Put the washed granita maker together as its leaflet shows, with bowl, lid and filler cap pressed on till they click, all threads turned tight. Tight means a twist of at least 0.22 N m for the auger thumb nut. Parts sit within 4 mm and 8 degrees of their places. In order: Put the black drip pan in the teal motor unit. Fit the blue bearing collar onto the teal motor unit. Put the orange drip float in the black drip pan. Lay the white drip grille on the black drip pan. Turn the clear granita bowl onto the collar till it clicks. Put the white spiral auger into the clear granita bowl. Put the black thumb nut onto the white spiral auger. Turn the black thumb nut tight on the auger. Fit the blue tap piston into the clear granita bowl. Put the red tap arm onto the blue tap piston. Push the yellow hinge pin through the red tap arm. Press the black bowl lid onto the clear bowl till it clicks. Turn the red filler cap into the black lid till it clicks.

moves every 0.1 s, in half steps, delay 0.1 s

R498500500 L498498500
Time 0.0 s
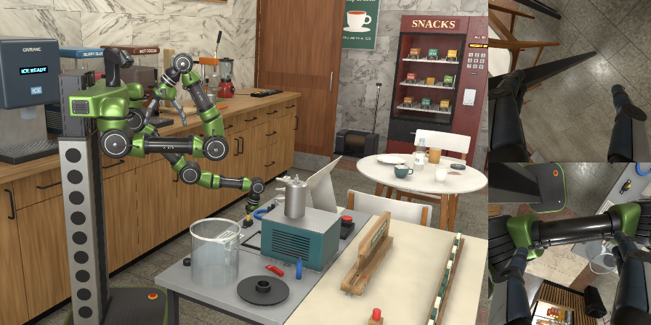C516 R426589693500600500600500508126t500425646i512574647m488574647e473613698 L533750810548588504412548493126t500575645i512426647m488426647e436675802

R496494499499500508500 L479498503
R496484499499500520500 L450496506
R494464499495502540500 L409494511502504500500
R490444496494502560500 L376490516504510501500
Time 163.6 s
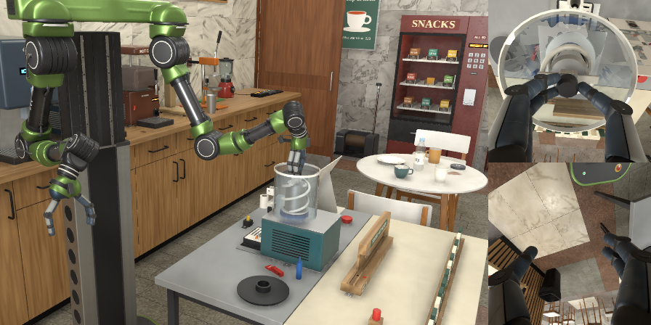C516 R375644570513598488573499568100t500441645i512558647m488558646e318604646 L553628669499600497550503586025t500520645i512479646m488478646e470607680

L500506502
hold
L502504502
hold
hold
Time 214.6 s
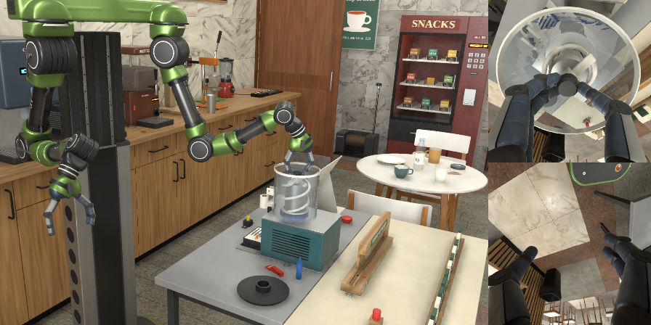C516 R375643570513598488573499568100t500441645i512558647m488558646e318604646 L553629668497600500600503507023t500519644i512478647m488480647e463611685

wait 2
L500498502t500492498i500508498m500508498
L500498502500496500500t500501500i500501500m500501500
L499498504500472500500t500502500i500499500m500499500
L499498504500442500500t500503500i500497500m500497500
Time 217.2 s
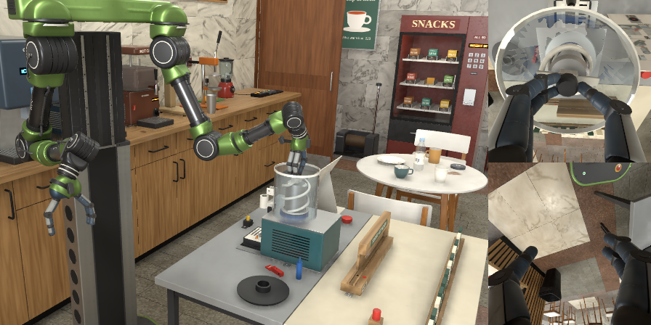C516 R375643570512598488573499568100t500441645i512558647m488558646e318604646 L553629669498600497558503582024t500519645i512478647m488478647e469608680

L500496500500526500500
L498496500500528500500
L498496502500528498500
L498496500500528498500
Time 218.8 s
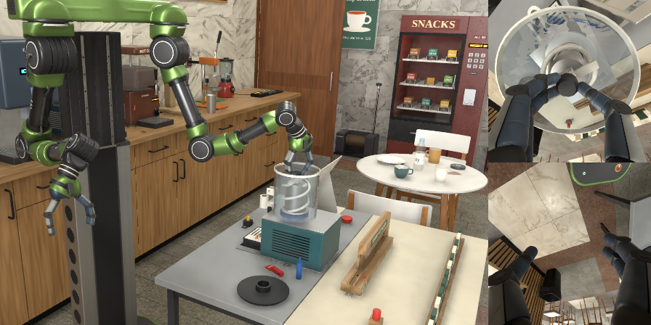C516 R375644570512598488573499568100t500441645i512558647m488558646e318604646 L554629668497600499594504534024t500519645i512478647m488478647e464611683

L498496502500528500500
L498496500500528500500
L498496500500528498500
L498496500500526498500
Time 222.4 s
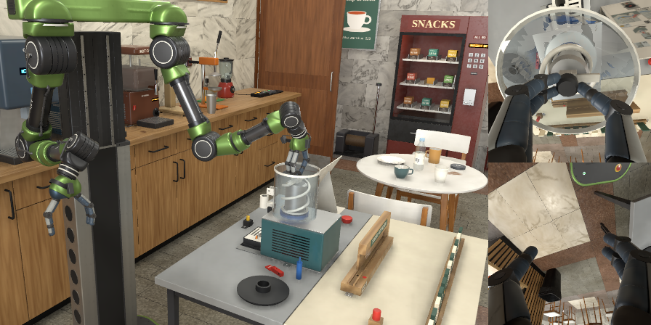C516 R375644570512598488573499568100t500441645i512558647m488558646e318604646 L553629668498600497571503570024t500519644i512479646m488478646e467609681

L500496500500530500500
L500496500500530500500
L500496502500530498500
L500496502500528498500
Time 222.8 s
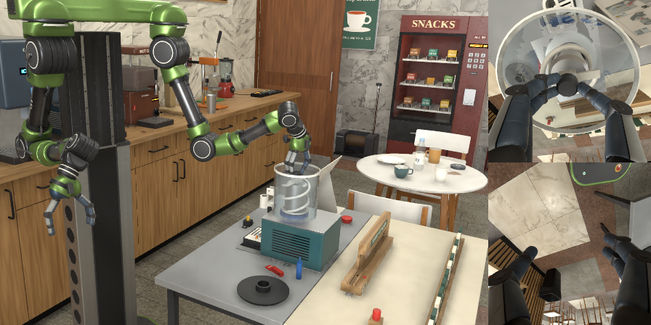C516 R375643570512598488573499568100t500441645i512558647m488558646e318604646 L553629668497600497581504558024t500519644i512479646m488478646e466610682

L500498500500528498500
L500498500500528500500
L500496500500524500500
L500496500500518500500
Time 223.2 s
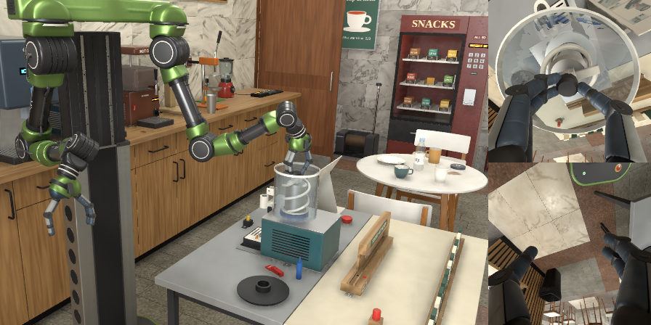C516 R375644570513598488573499568100t500441645i512558647m488558646e318604646 L553629668497600498589503545024t500519644i512479646m488478646e465610683

L500496500500514498500
L498496500500512498500
L498496500500512498500
L500498500500510500500
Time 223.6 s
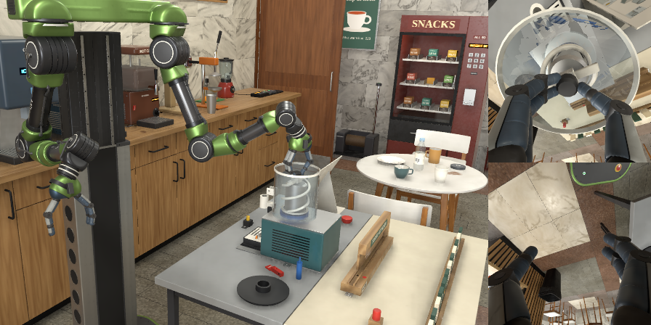C516 R375644570512598488573499568100t500441645i512558647m488558646e318604646 L553629668497600499592503539024t500519644i512479646m488478646e464610683

L500498500500510500500
L500496500500512500500
L500496500500512500500
L500498500498512500500
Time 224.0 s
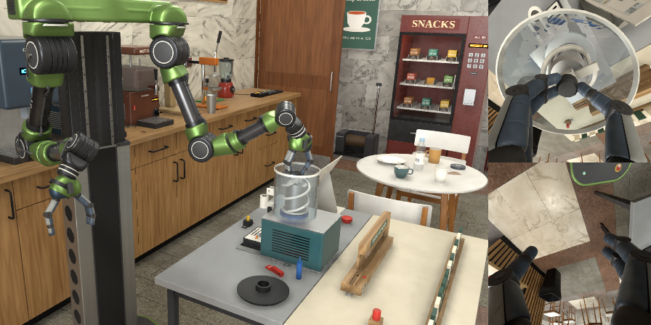C516 R375643570513598488573499568100t500441645i512558647m488558646e318604646 L553629668497600499594503534023t500519644i512479646m488478646e464611683

L500498498498512498500
L498496498500512498500
L498496498500518498500
L500498498500522500500
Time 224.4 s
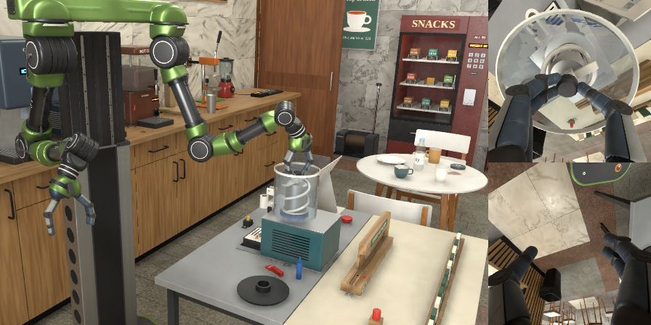C516 R375643570513598488573499568100t500441645i512558647m488558646e318604646 L553629668497600499596503529023t500519644i512479646m488478646e463611684

L500498498500528500500
L498496498500528500500
L498498500500496500500
hold
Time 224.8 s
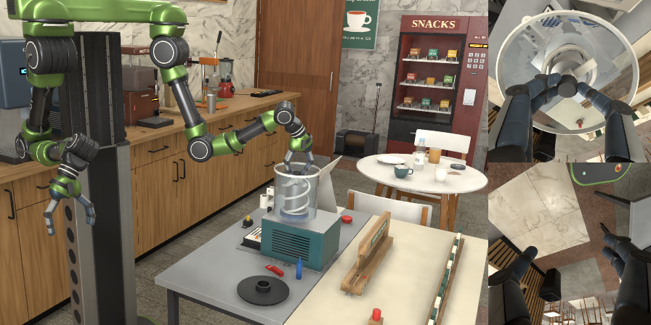C516 R375643570513598488573499568100t500441645i512558647m488558646e318604646 L553629669497600499599503517023t500519644i512479646m488478646e463611684

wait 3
Lt500491497i500510497m500511497
Lt500497499i500503499m500504499
Lt500501500i500499500m500499500
Lt500502500i500498500m500498500
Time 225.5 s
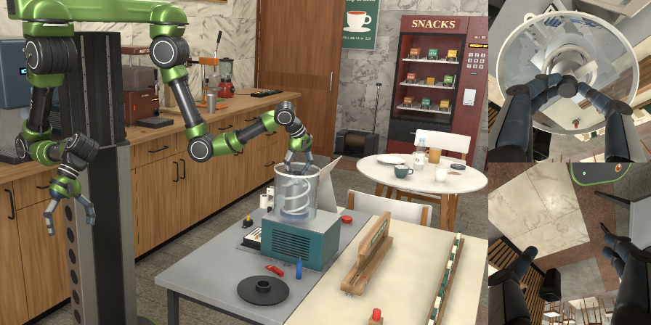C516 R375643570513598488573499568100t500441645i512558647m488558646e318604646 L553629669497600499597503524024t500520644i512480646m488477646e463611684

Lt500503500i500497500m500497500
Lt500503500i500497500m500497500
hold
Lm500500499
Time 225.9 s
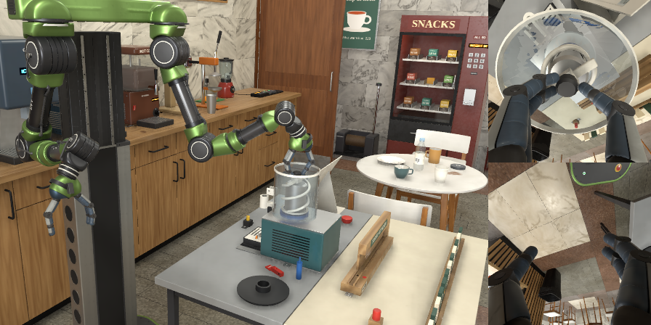C516 R375644570512598488573499568100t500441645i512558647m488558646e318604646 L554629668497600499597503523031t500523644i512476646m488473647e463611684

L496498501500498500500t500501500i500499500m500501500
L496498499500480500500t500503501i500499500
L496500499500458500500t500503501i500498500
L498500500500434500500t500503501
L498500502500418500500m500499500
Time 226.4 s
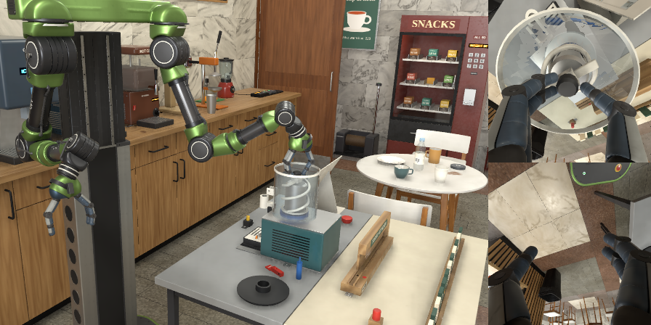C516 R375644570512598488573499568100t500441645i512558647m488558646e318604646 L553629668497600499596503529033t500525645i512475646m488474646e464611683

L498498502500412500500
L496498501500416500500t500501500
L496496501500430500500
L496496501502448500500
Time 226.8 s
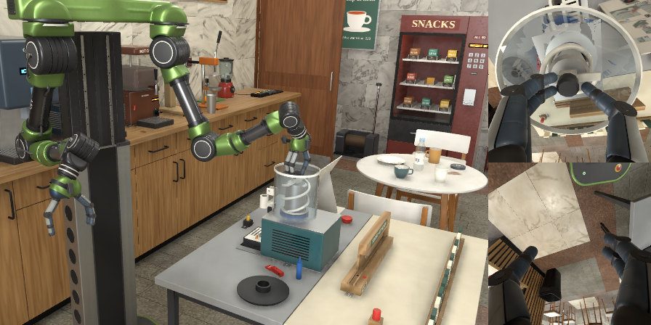C516 R375644570512598488573499568100t500441645i512558647m488558646e318604646 L553629668498600497570504572036t500527645i512473646m488473647e467609681

L498498502502470500500
L498498502
hold
hold
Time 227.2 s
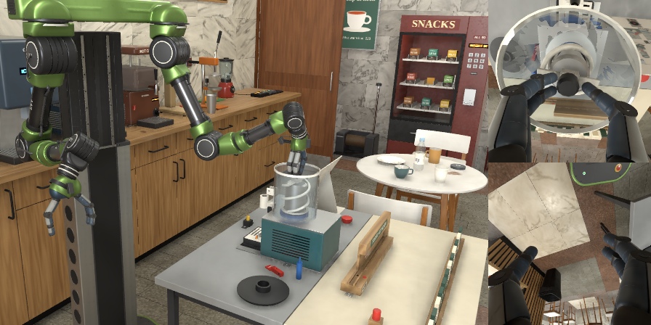C516 R375643570512598488573499568100t500441645i512558647m488558646e318604646 L553629668499600497552503586037t500527645i512473646m488473647e470608680

L498498502500500500500t500496500i500504500m500504500
L496498501t500489500i500512500m500512500
L498498502500508500500t500496499i500503499m500503499
L498498502500518500500t500498500i500502500m500501500
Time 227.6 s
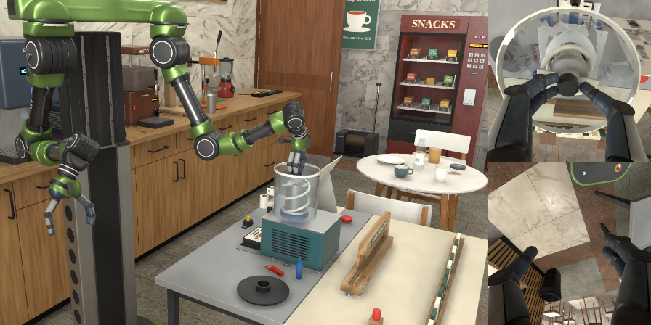C516 R375644570512598488573499568100t500441645i512558647m488558646e318604646 L553629668499600497551503586027t500522645i512478647m488478647e470608680

L498498502500524500500t500496499i500504499m500504499
L498498502500528500500t500488497i500510498m500510498
L498498502500528500500t500482493i500515495m500515495
L498498502500530500500i500515495m500515495
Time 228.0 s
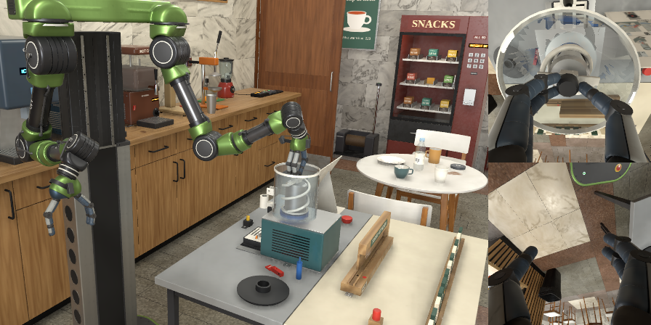C516 R375644570512598488573499568100t500441645i512558647m488558646e318604646 L553629668498600497562503578025t500521645i512479647m488479647e469608680

L498498502500530500500t500483493i500516495
L498498502498530500500
L498498502498530498500
L497498504500530498500m500512496
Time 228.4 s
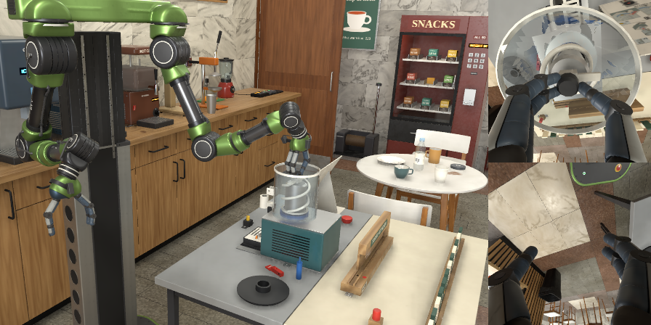C516 R375644570512598488573499568100t500441645i512558647m488558646e318604646 L553629668497600498572504569023t500520644i512478647m488480646e467609681

L497498504500530498500
L497498504500530500500
L497498504500530500500i500518494
L497498504500530500500
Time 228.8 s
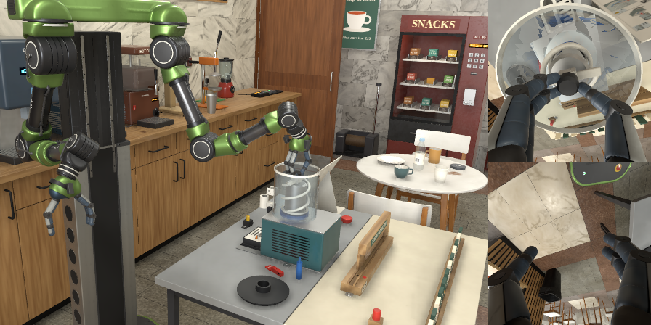C516 R375644570512598488573499568100t500441645i512558647m488558646e318604647 L553629668498600498584503555023t500519644i512477647m488482646e466610682

L497498506500532500500
L497498506500532500500
L495498505500532500500
L495498505500532498500
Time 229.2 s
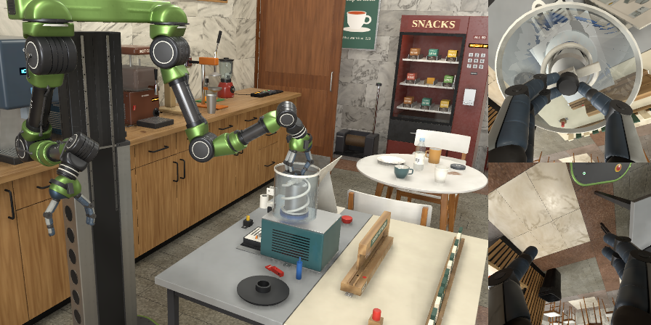C516 R375644570512598488573499568100t500441645i512558647m488558646e318604647 L554629668497600498591504542022t500519644i512477647m488483646e464610683

L497498506500532498500i500519493m500509497
L497498506500532500500
L497498506500532500500
L495498507500532500500
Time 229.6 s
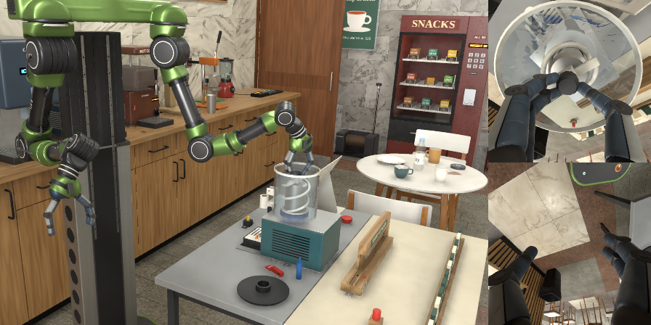C516 R375644570512598488573499568100t500441645i512558647m488558646e318604647 L554629667497600498596503527022t500519644i512477647m488483646e463611684

L495498507500532500500
L495498507500530500500i500521492m500507497
L496498510502522500500
Lm500504498
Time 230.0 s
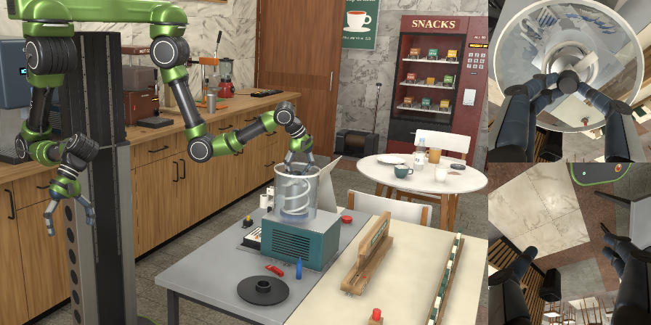C516 R375644570512598488573499568100t500441645i512558647m488558646e318604647 L553629666497600499599503511021t500519644i512477647m488485645e463611684

hold
hold
L498496512500502500500
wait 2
L497498504500500500500
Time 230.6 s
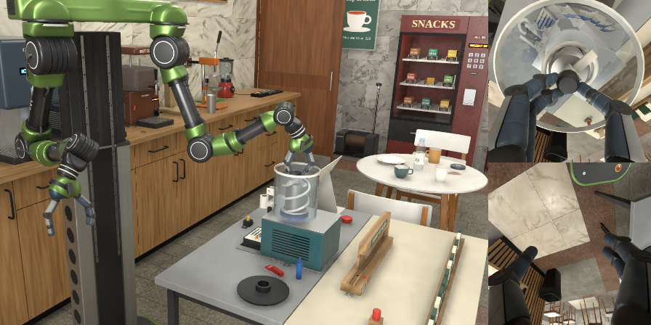C516 R375644570512598488573499568100t500441645i512558647m488558646e318604647 L553629666497600499600503505020t500519644i512477647m488486645e462611685

hold
hold
hold
L498498502500500500500
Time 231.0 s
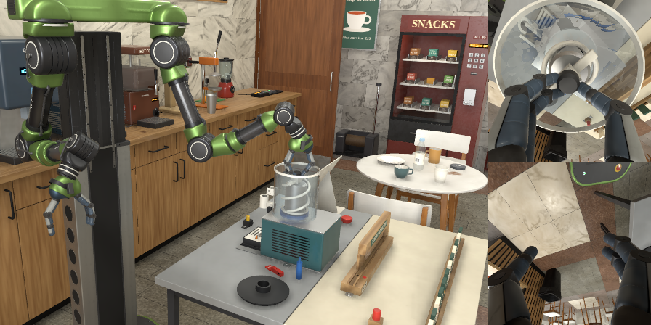C516 R375644570513598488573499568100t500441645i512558647m488558646e318604647 L553629666497600499600503506020t500519644i512477647m488486645e462611685

hold
Lt500485495i500522492m500502499
hold
L498498502500500500500
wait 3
Lt500488496i500518494m500502500
Lt500496499i500507498m500501500
Lt500501500i500499500m500499500
Lt500502500i500498500m500498500
Lt500503500i500497500m500496500
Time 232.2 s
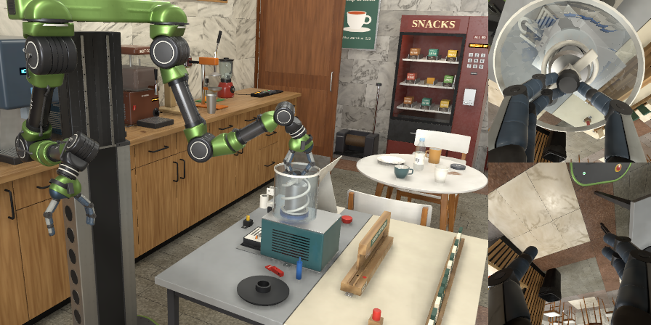C516 R375644570512598488573499568100t500441645i512558647m488558646e318604646 L553629666497600499600503507023t500520644i512475647m488486645e463611684

Lt500504500i500497500m500495500
Lt500505501i500497500m500489501
Lt500505501i500499500m500488501
Li500501500m500491501
Lm500497501
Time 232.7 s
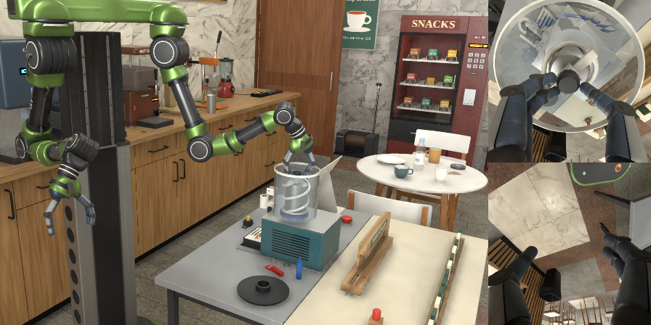C516 R375643570512598488573499568100t500441645i512558647m488558646e318604646 L553629666497600499600503506034t500525645i512472647m488477646e463611684

L498498502500498500500
L498496512500474500500t500501500m500501500
L496496526500444500500
L496496526500410500500
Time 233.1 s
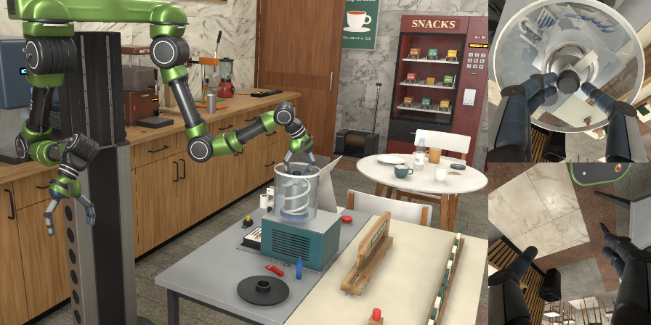C516 R375644570512598488573499568100t500441645i512558647m488558646e318604646 L553629666497600499600503507037t500527645i512473647m488473647e463611684

L495496517502390500500
L497496508502396500500
L499496504502414498500
L500498502502446498500
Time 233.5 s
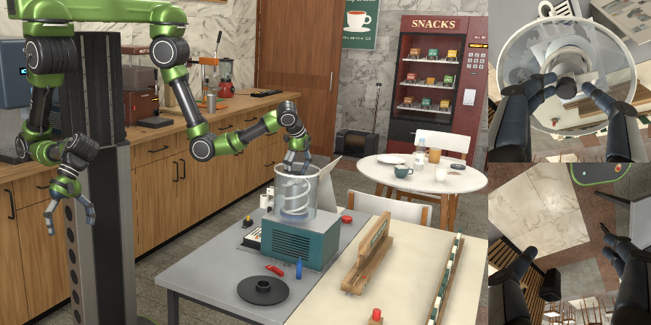C516 R375643570513598487573499568100t500441645i512558647m488558646e318604646 L553629670497600497580504560038t500527645i512473647m488472647e466610682

hold
Lm500502500
Lm500503499
hold
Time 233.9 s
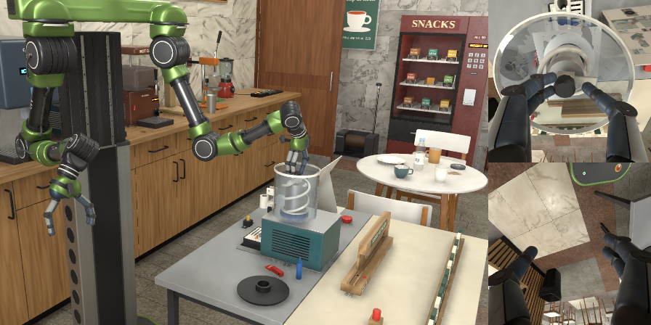C516 R375644570512598488573499568100t500441645i512558647m488558646e318604646 L553629670499600498564503577038t500527645i512473647m488472647e468609681

Lm500504499
L498498502
hold
L498498500t500493500i500508500m500501500
L497500495500498502500t500498500i500502500m500502500
L497500493498502502500t500492498i500507498m500507498
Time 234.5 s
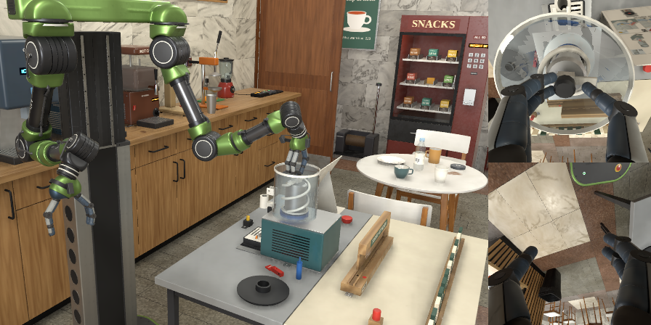C516 R375644570512598488573499568100t500441645i512558647m488558646e318604646 L553629670498600498564503577036t500526645i512474647m488472647e468609681

L499500494498508500500t500487495i500511496m500513497
L499500496500516500500t500480491i500516494m500518494
L500498500500522500500t500484493m500515495
L500496500500524500500t500482493i500517495m500517495
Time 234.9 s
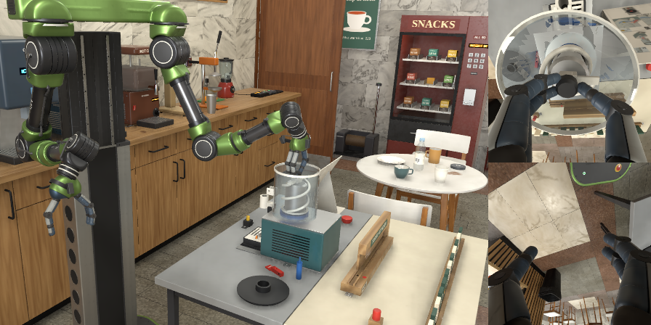C516 R375644570512598488573499568100t500441645i512558647m488558646e318604646 L553629669498600497566504575024t500519643i512479646m488477646e468609681

L500496500500526500500
L500496500500526498500
L500496500500526498500
L498498500500526498500
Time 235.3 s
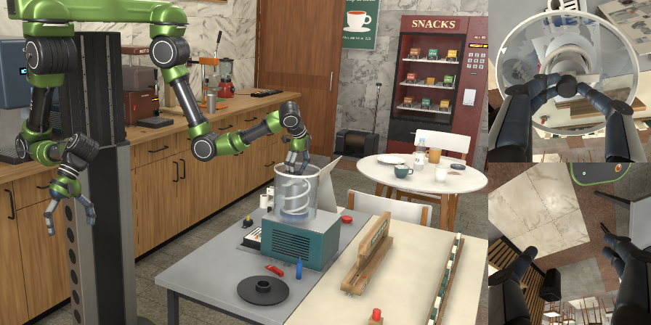C516 R375643570512598488573499568100t500441645i512558647m488558646e318604646 L553629669497600498576504565024t500519643i512479646m488478646e467609681

L498498500500526500500
L498498502500526500500i500519493m500515495
L498498502498526500500
L498498502498526500500
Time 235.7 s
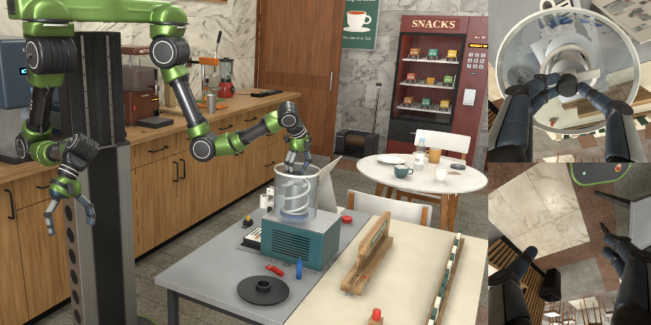C516 R375644570512598488573499568100t500441645i512558647m488558646e318604646 L553629668497600498584504554023t500519643i512478646m488479646e466610682

L498498502500526500500
L497498504500528500500
L497498504500528498500i500520493m500512496
L497498504500528498500
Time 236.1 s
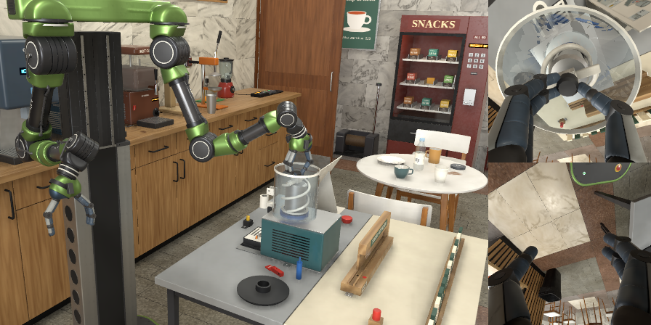C516 R375644570512598488573499568100t500441645i512558647m488558646e318604646 L553629668496600498591504542023t500519643i512478646m488481645e465610683

L497498504500526498500
L497498506500526500500
L497498506500526500500
L497498506500528500500
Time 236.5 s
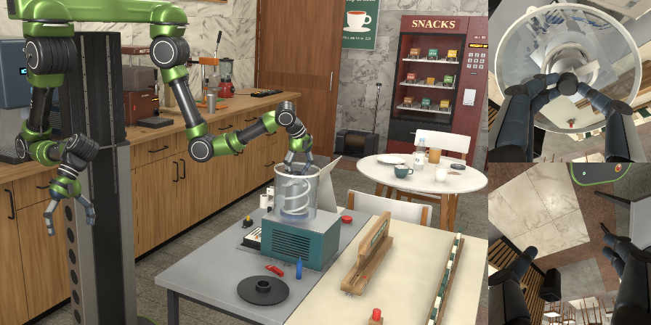C516 R375644570512598488573499568100t500441645i512558647m488558646e318604647 L554629668497600499596503529022t500519643i512477646m488481645e464611684

L497498506500528500500
L495498507500528500500
L495498507500528500500
L497498508500526500500
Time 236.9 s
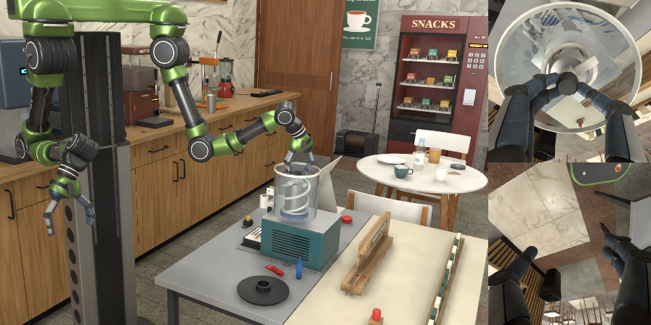C516 R375644570512598488573499568100t500441645i512558647m488558646e318604647 L554629667497600499598504518022t500519643i512477647m488482645e463611684

hold
Li500522492m500509497
hold
hold
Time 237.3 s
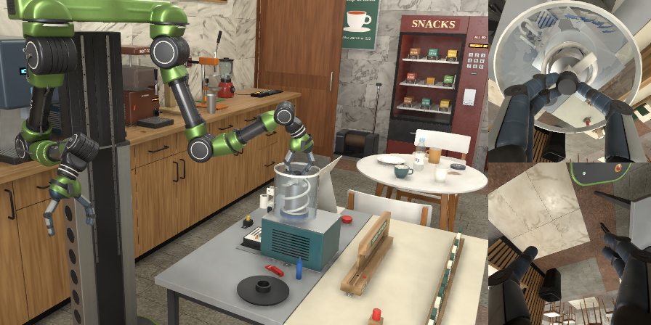C516 R375644570512598488573499568100t500441645i512558647m488558646e318604647 L554629667497600499600504507022t500519643i512477647m488482645e463611685

L497498504500500500500
hold
hold
hold
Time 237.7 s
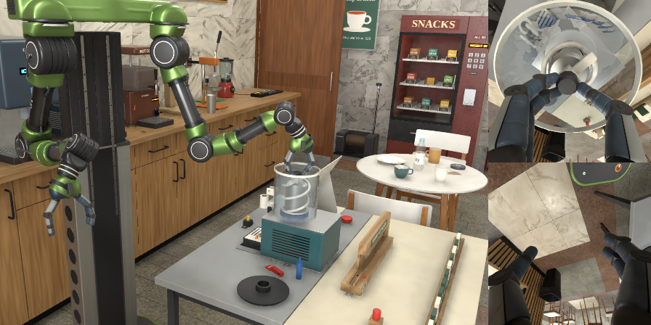C516 R375644570512598488573499568100t500441645i512558647m488558646e318604647 L554629667497600499600503508022t500519643i512477647m488482645e463611685

L498498502500500500500
hold
hold
hold
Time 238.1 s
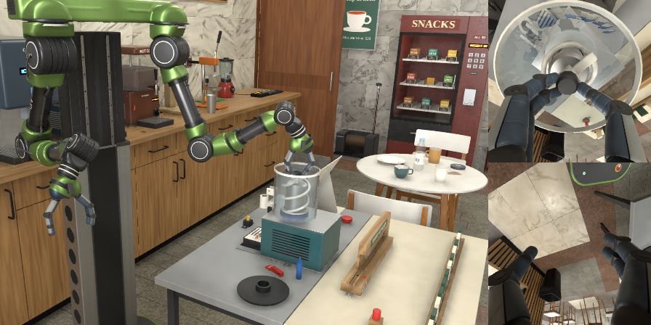C516 R375644570512598488573499568100t500441645i512558647m488558646e318604646 L554629667497600499600503509022t500519643i512477647m488482645e463611685

L498498502500500500500
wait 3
Lt500485494i500520493m500507497
Lt500494498i500509498m500503499
Lt500501500i500499500m500499500
Lt500502500i500498500m500498500
Lt500503500i500497500m500497500
